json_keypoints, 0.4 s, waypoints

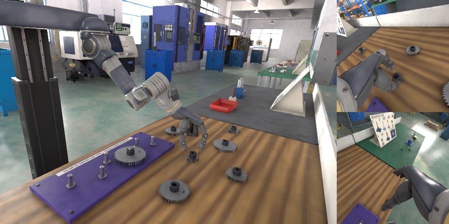R 517 -301 301, 27 20 -94, 34 -93 -10, 96, tips 15 -12 123, 21 106 124, 4 106 125, -13 107 122, -28 104 102. L 640 230 52, 27 -16 -95, -50 -86 0, 39, tips 15 -20 124, 23 -74 125, 6 -73 125, -10 -41 66, -22 -39 60. Base. Camera 973 -281 379, -62 71 -33, 74 67 5
{"right": {"points": [484.3, -325.6, 413.8, 497.0, -247.3, 306.6, 536.6, -355.7, 294.9], "thumb": [14.9, -12.0, 123.1], "index": [21.1, 105.6, 124.2], "middle": [3.9, 106.3, 125.3], "ring": [-12.6, 106.7, 121.6], "little": [-28.2, 104.4, 102.2]}, "left": {"points": [607.4, 249.0, 166.1, 625.3, 204.8, 52.1, 655.0, 255.8, 52.3], "thumb": [15.1, -19.5, 124.1], "index": [23.4, -73.6, 125.1], "middle": [5.8, -73.5, 125.5], "ring": [-10.1, -40.6, 65.8], "little": [-21.6, -39.2, 59.9]}, "base": [0.0, 0.0, 0.000]}

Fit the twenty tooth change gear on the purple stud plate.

{"right": {"points": [484.3, -325.5, 413.7, 497.1, -247.3, 306.5, 536.7, -355.7, 294.9]}, "left": {"points": [607.5, 249.6, 143.8, 628.3, 210.1, 29.8, 652.4, 251.6, 29.9], "thumb": [15.2, -24.4, 124.1], "index": [23.4, -67.5, 125.2], "middle": [5.8, -65.5, 125.5], "ring": [-10.1, -40.3, 65.1], "little": [-21.4, -38.6, 59.5]}, "base": [-0.2, -0.2, 0.000]}
